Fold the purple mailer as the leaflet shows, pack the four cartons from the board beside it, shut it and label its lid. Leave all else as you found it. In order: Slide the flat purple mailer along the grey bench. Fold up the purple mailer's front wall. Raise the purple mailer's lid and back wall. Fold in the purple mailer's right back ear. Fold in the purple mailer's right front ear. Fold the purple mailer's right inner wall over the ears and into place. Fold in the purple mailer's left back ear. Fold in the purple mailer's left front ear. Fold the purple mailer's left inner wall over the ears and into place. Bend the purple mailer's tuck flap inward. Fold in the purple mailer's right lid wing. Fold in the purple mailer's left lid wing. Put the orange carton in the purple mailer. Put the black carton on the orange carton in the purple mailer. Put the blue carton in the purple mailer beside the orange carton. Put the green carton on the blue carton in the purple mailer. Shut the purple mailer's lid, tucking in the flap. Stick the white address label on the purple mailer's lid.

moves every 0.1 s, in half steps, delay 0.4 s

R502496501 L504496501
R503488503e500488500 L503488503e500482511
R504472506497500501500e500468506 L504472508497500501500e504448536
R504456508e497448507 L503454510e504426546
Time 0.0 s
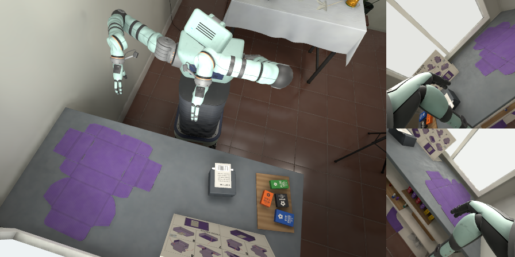C564 R426727415500600500484500401081t513490603i518589604m503590605e416703508 L516693363500600500516500599080t513510603i518411604m503410605e594659381

R504454508e491440501 L504452508e502428541
R502464501e489448496 L502464501e498442529
R500480494503500499500e489470489 L503484493503500499500e496466516
R500494494 L502500490e496488505
R501500496
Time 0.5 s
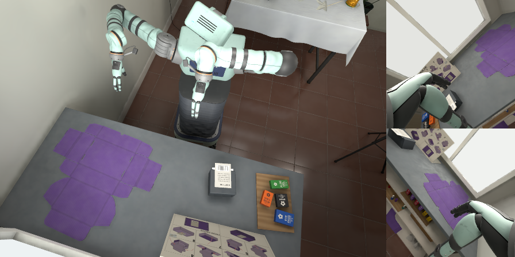C564 R427720416500600499484499401081t513490603i518589604m503590605e416697510 L516686364500600499516501599080t513510603i518411604m503410605e595649388

hold
hold
hold
B501497498
B506487492
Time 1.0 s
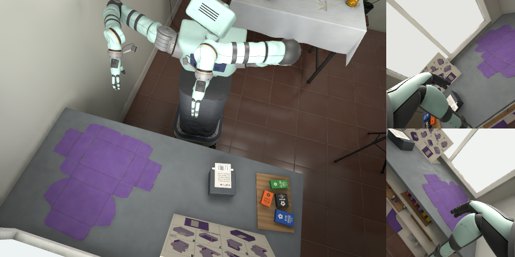C564 R426717415500600500484500401081t513490603i518589604m503590605e414690509 L516684362501600500516499599080t513510603i518411604m503410605e595640392

B513473484
B519461477
B522455474
B521456474
B518463478
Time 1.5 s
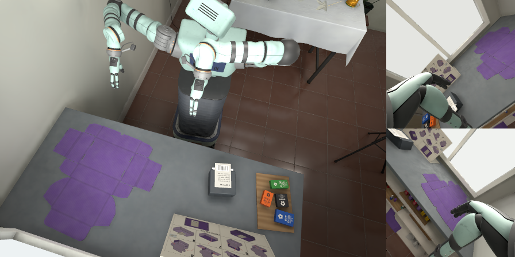C564 R423716417499600500482500402081t513490603i518589604m503590605e412690509 L512683363500600500518500598080t513510603i518411604m503410605e591640391

B512474485
B505489493
hold
hold
hold
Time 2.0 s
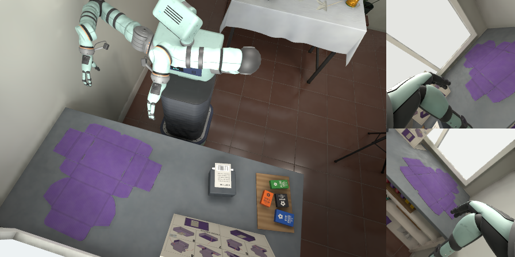C564 R391718420501600500473500404081t513490603i518589604m503590605e392690514 L474684359501600500526499596080t513510603i518411604m503410605e560640381

hold
hold
hold
hold
hold
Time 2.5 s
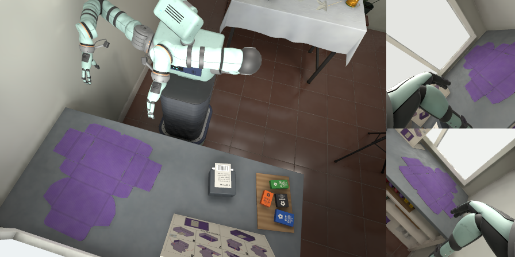C564 R392717421500600500473500404081t513490603i518589604m503590605e389690515 L475683359500600500527500596080t513510603i518411604m503410605e556640380

hold
hold
R496500500
R491504496496502500500e496516499
R481510493491504501500e494534498
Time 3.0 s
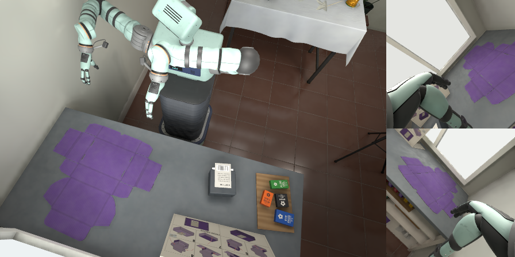C564 R391717421500600500473500404081t513490603i518589604m503590605e389690515 L474683359500600500527500596080t513510603i518411604m503410605e556640380

R471518487487504501500e492548493
R463528478485502501500e488564491
R463540467482502502500e485580477
R468550454482500502500e484590468 Le497500501
R477556440482496504500e485596456
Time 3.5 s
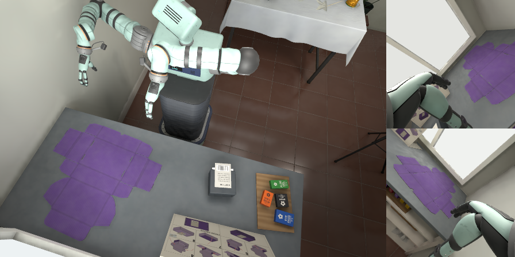C564 R388719420500600496471496404081t513490603i518589604m503590605e389694515 L474683359500600500527500596080t513510603i518411604m503410605e556640380

R494560425482492504500e485598439
R511558412483488506500e485588426
R528552404485484507500e487582416
R542542400486482510500e491572411
R550532406487480512500e494558412
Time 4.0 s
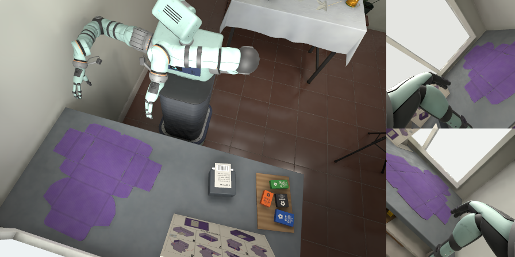C564 R379733406499598480472480406081t513490603i518589604m503590605e385716509 L474683359501600500527500596080t513510603i518411604m503410605e556639380

R554520418488480510500e497544422
R551512433490482509500
R541506453493488508500
R524500475496492505500
R512496492
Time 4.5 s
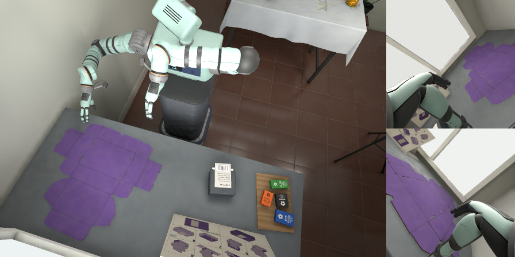C564 R388746380496594467490467406081t513490603i518589604m503590605e382736487 L474683359501600500527500596080t513510603i518411604m503410605e556639380

R504496500497500501500
hold
hold
hold
hold
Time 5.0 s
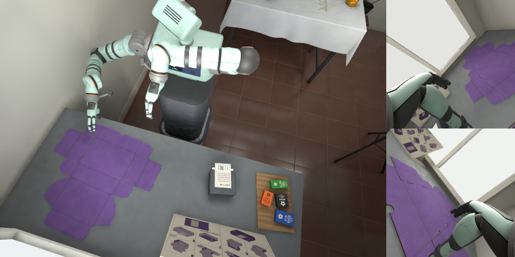C564 R395748370495593463499463407081t513490603i518589604m503590605e382740476 L474683359501600500527500596080t513510603i518411604m503410605e556639380

R503494503
R503492503
hold
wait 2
R459496474513500499500 L494540466501504498500
R415496447526500499500 L482582427501510496500
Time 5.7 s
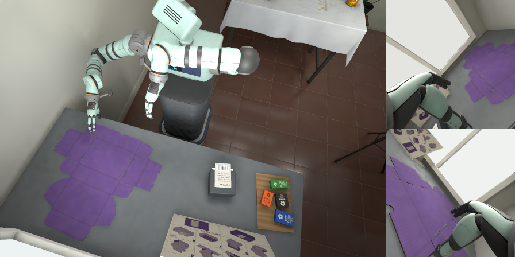C564 R395748371494593463499462407081t513490603i518589604m503590605e382741476 L474683359501600500527500596080t513510603i518411604m503410605e556639380

R398498436532500501500e470440416 L479598409503512497500
R396498435532500501500e483452404 L479598409503512499500
R396494440530500500500e495460393 L480596416501512498500
R398492442530502500500e508466381 L481594418501512498500
R400494441530502500500 L481592420501512498500
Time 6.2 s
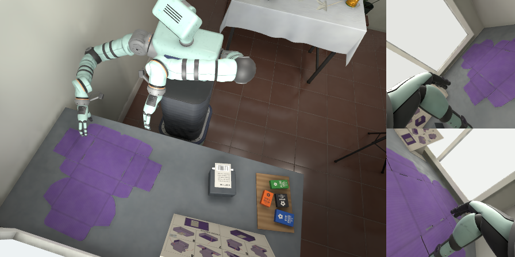C564 R386748365495596472499471404081t513490603i518589604m503590605e378734469 L472692352502600501530499595080t513510603i518411604m503410605e554645374

R406496443527500502500 L481594418501512498500
R445496464518500503500 L481594414501512498500
R485496488507500503500 L481594414501512498500
L480594418501512498500
L480590422501510498500
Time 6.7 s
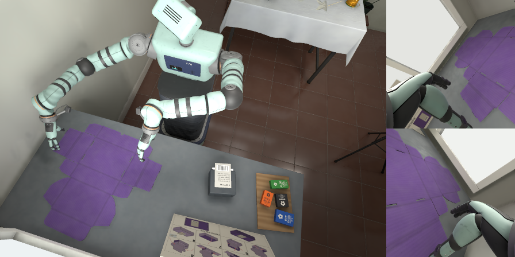C564 R354748347496600503499503400081t513490603i518589604m503590605e378722439 L465722325506600504542494591080t513510603i518411604m503410605e547667361

L489558449
L500522483497502501500
L504500500
hold
hold
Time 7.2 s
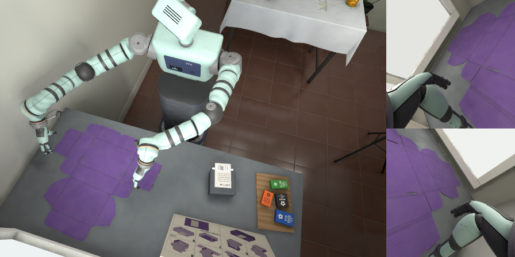C564 R349748344495599509499509400081t513490603i518589604m503590605e381717428 L460747303510599506550490586080t513510603i518411604m503410605e533692359

hold
hold
L504494506
L504492506
hold
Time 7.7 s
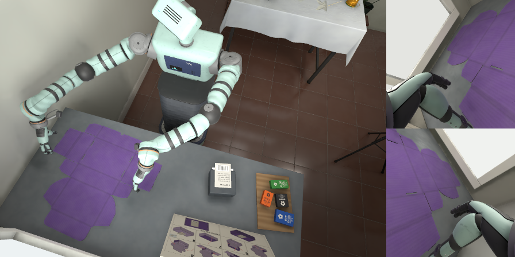C564 R349748344495599509499509400081t513490603i518589604m503590605e381717428 L460748302509599505551491586080t513510603i518411604m503410605e531695359

hold
hold
R503524503 L503526503
R502552505 L502554505
R502564507 L502564505
R502558505 L500558504
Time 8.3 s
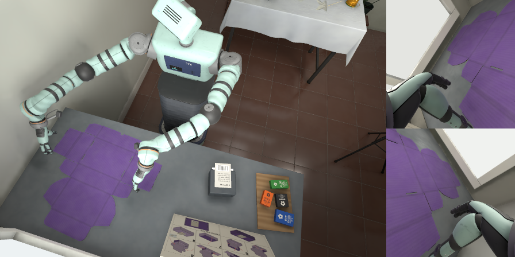C564 R349748344495599509499509400081t513490603i518589604m503590605e381717428 L460748302509599505551491586080t513510603i518411604m503410605e531694359

R502532505 L502534507
R503508503 L505508504
R503496503 L505496504
hold
hold
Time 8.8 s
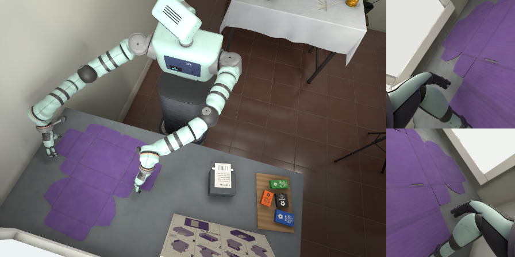C564 R349761345495599509499509400081t513490603i518589604m503590605e382723429 L459761302509599505551491586080t513510603i518411604m503410605e530702360

hold
R504498501 L503500503
R504502501 L503504503
R503506503 L503506503
R503506503 L503506503
R504506501 L505508504
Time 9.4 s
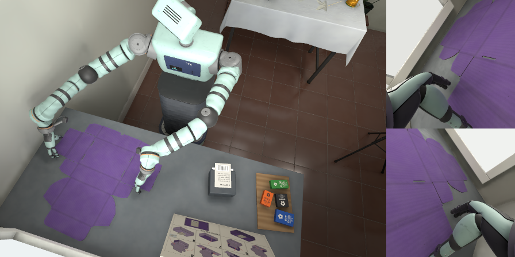C564 R349763345495599509499509400081t513490603i518589604m503590605e383724429 L459763302509599505551491586080t513510603i518411604m503410605e530703360

R504508501 L505508504
R503508503 L505508504
R503494503 L503494503
hold
hold
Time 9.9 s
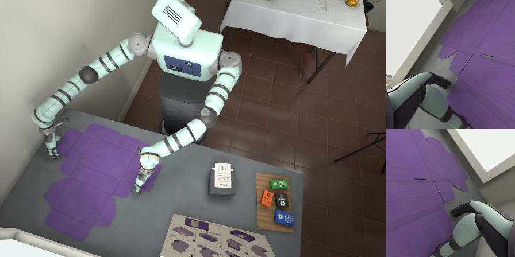C564 R349765345495600509499509400081t513490603i518589604m503590605e383725429 L459765302509599505551491586080t513510603i518411604m503410605e529704360

hold
hold
hold
R521498508 L513498511
R541500511 L525500520
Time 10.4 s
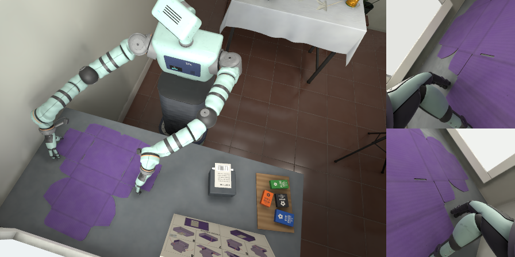C564 R349765344495600509499509400081t513490603i518589604m503589605e383725429 L459766302509599505551491586080t513510603i518411604m503410605e529705360

R556500517 L541500528
R565498520 L553498535
R574498524 L562498540
R580498526 L569498543
R575498528m501498501 L573498544
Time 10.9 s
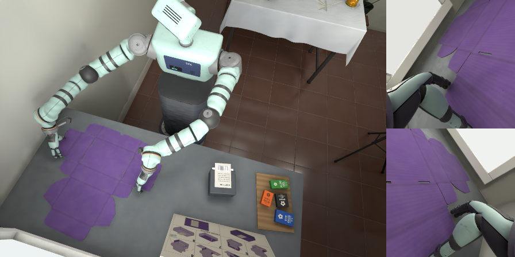C564 R353766346495600509499509400081t513490603i518589604m503590605e382727432 L461766304509599504551492586080t513510603i518411604m503410605e533703358

R570498529 L572498542m500501500
R567498527 L570498541e562480500
R565500526 L570498541
R565500526 L571498539
R565500526 L571498539
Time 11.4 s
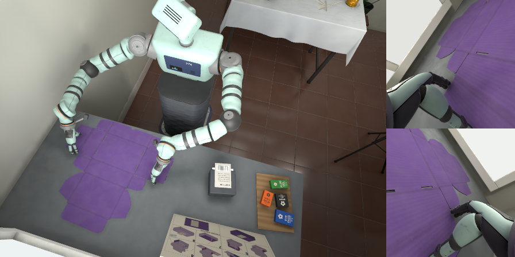C564 R372766352494600508498508400081t513490603i518589604m503590605e379730444 L478766315508600504551492586080t513510603i518411604m503410605e555697353

R567500525 L571498539
R567500527m501498500 L569498539
R567498527 L569498539
R565498526i501500500 L568498540
R558498522m501499500 L561498538
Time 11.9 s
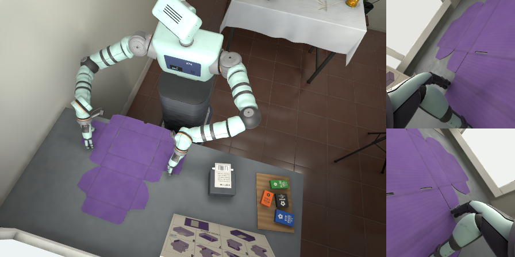C564 R389766359495600508498508400081t513490603i518589604m503590605e378730450 L496766326508600504551492586080t513510603i518411604m503410605e574692355

R549498518 L553498530
R536498513 L537498522
R522498510 L523498513
R511498506i500499500 L511496506
R504492501m500500501e503506493 L504490501
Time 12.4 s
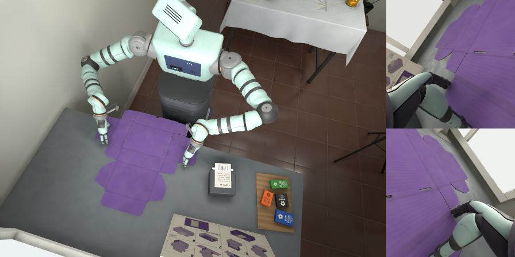C564 R406766365495600508498508400081t513490603i518589604m504589605e378731452 L514766336508600504551492586080t513510603i518411604m503410605e591690361

R501472498 L500472500
R501456498m500501500 L500458500
R501468503i500501500 L499468502e497476503
R501486503499500502500m499501499 Le494488500
hold
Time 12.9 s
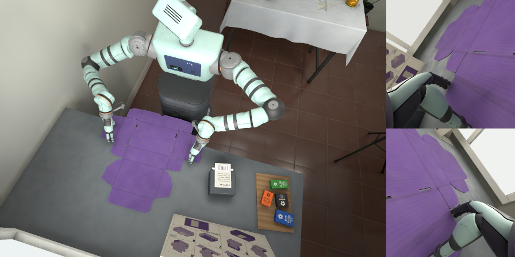C564 R411765367495599509499509400081t513490603i518589604m504589605e378732451 L520765339509599505551491586080t513510603i518411604m503410605e597689364

hold
L502498501
hold
L502496501
L503496499
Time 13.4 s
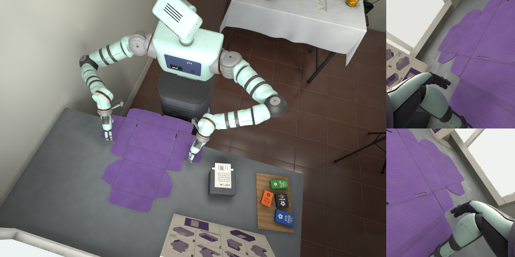C564 R412759367494599509499509400081t513490603i518590604m503590605e378728450 L520759339509599505551491586080t513510603i518411604m503410605e597685365

hold
hold
L499498502
hold
hold
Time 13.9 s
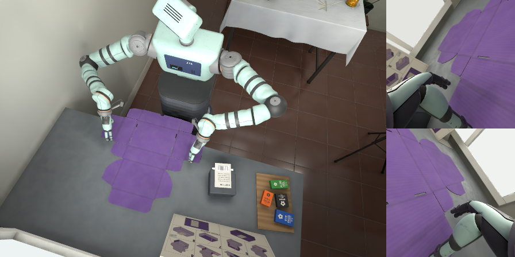C564 R411759367494599509499509400081t513490603i518589604m503590605e377728450 L520759339509599505551491586080t513510603i518411604m503410605e597685365

R501498498 L503496499 B499499500
R502498494 L502496494 B497499500
R503496493 L503496493 B495498500
R504494491 L504496491 B494497500
R503496486 L505498487 B493496500
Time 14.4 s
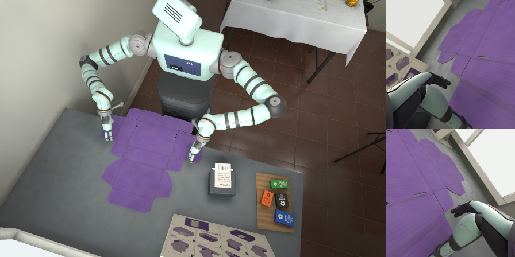C564 R411760367494599509499509400081t513490603i518589604m503590605e377728450 L520760339509599505551491586080t513510603i518411604m503410605e597685365

R502498484 L504498482 B492496500
R505498481 L503498480 B490495500
R506496479 L506496479 B489495500
R507496477 L507496477 B488494500
R507496475 L505496476 B488494500
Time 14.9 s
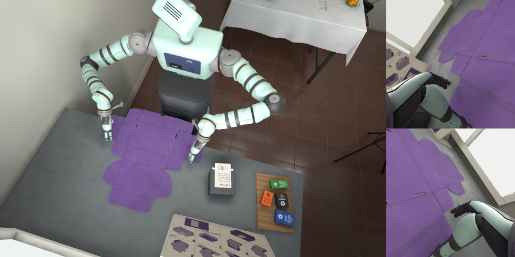C564 R411759367494599509499509400081t513490603i518589604m503590605e378729449 L520759339509599505551491586080t513510603i518411604m503410605e597685368

R505498474 L505498474 B487493500
R504496472 L507498471 B486493500
R507496471 L507496471 B486493500
R509496471e515514465 L506496472 B486493500
R507496471 L507498471 B485493500
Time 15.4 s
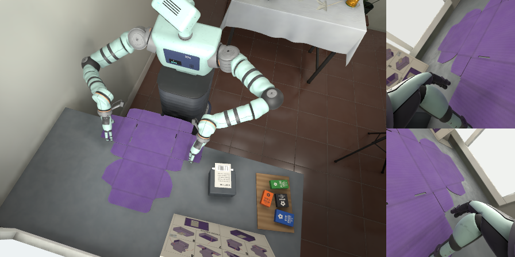C564 R412760367494599509499509400081t513490603i518589604m503590605e379730450 L520759339509599505551491586080t513510603i518411604m503410605e596686374

R505496470 L507498471 B485493500
R507494471 L507494471 B486493500
R508496473 L506496472e488502493 B486493500
R508498473 L506498472e488502493 B486493500
R505496474 L505498476e489502494 B487494500
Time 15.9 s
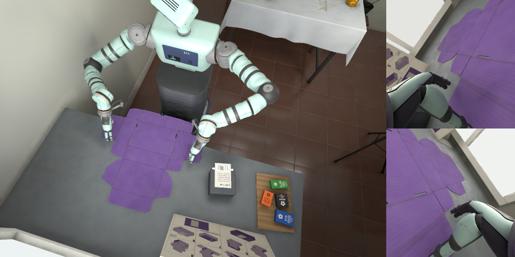C564 R411760367495599509499509400081t513490603i518589604m503590605e381732450 L520760338509599505551491586080t513510603i518411604m503410605e593687382

R505498476 L507498477 B488494500
R504496478 L507496477 B489494500
R505496481 L503496480 B490495500
R504496482 L502496484 B491496500
R505498487 L503496486 B492496500
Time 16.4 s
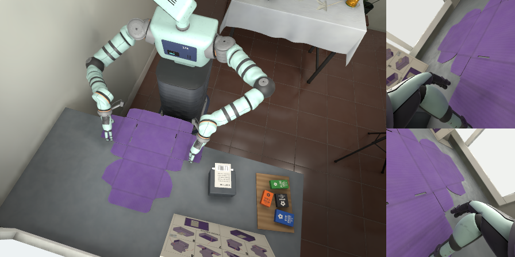C564 R411760367495599509499509400081t513490603i518589604m503590605e384732451 L520760339509599505551491586080t513510603i518411604m503410605e590687389

R504498489 L504498489 B494497500
R501496492 L503498493 B496498500
R502496494 L502498494 B497498500
L501498496
R500496500
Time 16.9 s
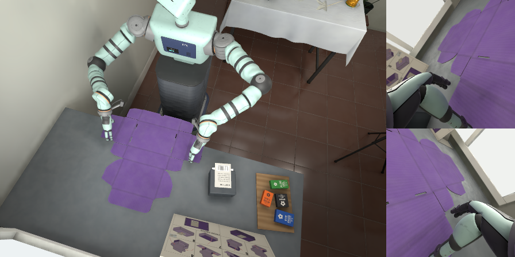C564 R412760367495599509499509400081t513490603i518589604m503590605e386732453 L520759339509599505551491586080t513510603i518411604m503410605e587688394

hold
hold
hold
hold
R544496480497502486500 L492494527499494525500
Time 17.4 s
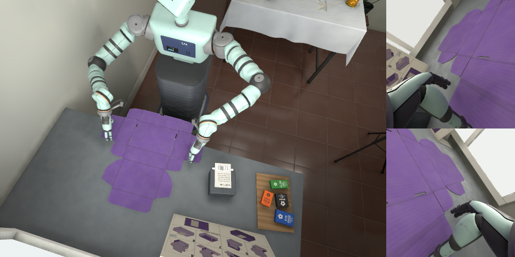C564 R411760367494599509499509400081t513490603i518589604m503590605e386732453 L520760339509599505551491586080t513510603i518411604m503410605e587688396

R590498459493502474500 L484492549498488551500
R611496450490502469500 L483492558497486561500
R611494450489502466500 L479494561496486563500
R600498454489502468500 L473496567494484562500
R595502457490502471500 L469496572495484560500
R614500447488504463500 L465500577491482559500
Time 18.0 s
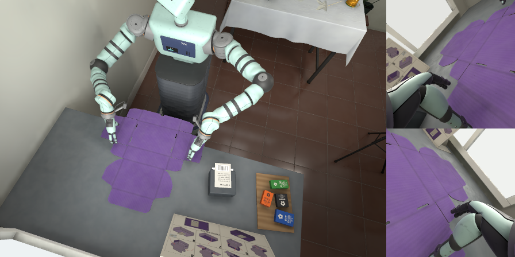C564 R421760362504600507498507400081t513490603i518589604m503590605e391733448 L517759344491599504548501588080t513510603i518411604m503410605e593690399

R629496440488504459500 L461502581486480559500
R593506458492502471500 L459498587488478562500
R540520483494502487500 L455494592488476560500
R509534499 L447502596487472546500e452678593
R497540503 L445518595484468532500e426662600
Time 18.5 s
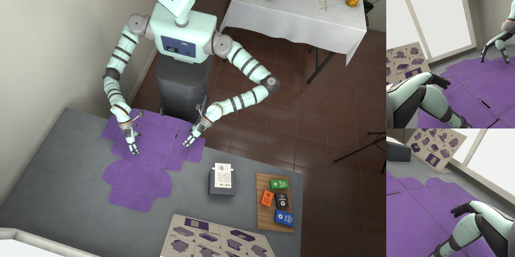C564 R448760349531595499497499400081t513490603i518589604m503590605e408738438 L509758359444583495529525592080t513510603i518411604m503410605e608710410

R497526503 L455542575483472517500e428624597
R499516504 L471558544485478507500e442580576
Rm498499501 L482548497491490501500
Rm497498502 L487520461498500499500
Rt497500500 L491472462
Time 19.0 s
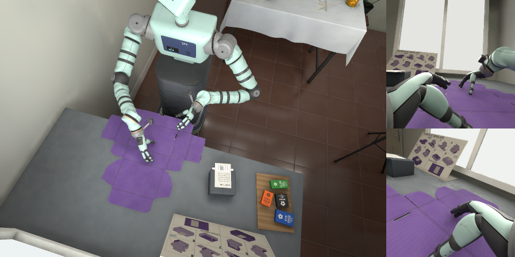C564 R464766341547588493495494400081t513490603i518589604m504590604e417742436 L495759384417544467487543589080t513510603i518411604m503411605e600755433

Rm497498502 L494428476e494486459
Rt496501500m496498501 L493418472e491480450
Rm496498501 L488428453503500499500e485476439
Rt495500500 L480442435511502487500t502494502e475462418
Rm496497501 L473458424518504475500t502492503e468446403
